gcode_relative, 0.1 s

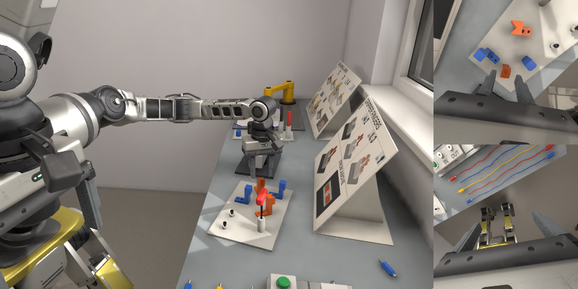R 320 -159 328, 0 0 -100, 0 -100 0, 110. L 391 464 89, 0 0 -100, -85 -52 0, 40. Base. Camera 598 -318 577, -37 82 -43, 92 39 -4

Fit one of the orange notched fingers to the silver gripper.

T2 G91 G1 X0.0 Y0.0 Z-3.6 A0.0 B0.0 C0.3 S40.3
